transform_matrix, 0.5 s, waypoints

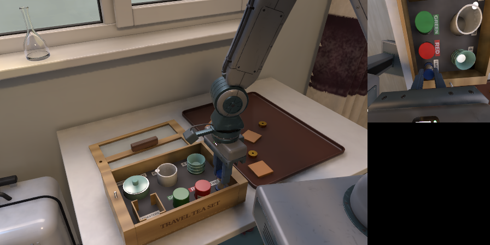R 288 257 82, 0 1 -100, 94 33 1, 25. Base. Camera -236 413 594, 83 -10 -55, -12 -99 -1
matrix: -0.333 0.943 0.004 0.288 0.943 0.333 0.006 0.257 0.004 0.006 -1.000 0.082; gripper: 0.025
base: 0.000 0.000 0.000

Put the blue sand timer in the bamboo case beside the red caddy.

matrix: -0.333 0.943 0.005 0.289 0.943 0.333 0.006 0.257 0.004 0.007 -1.000 0.062; gripper: 0.017
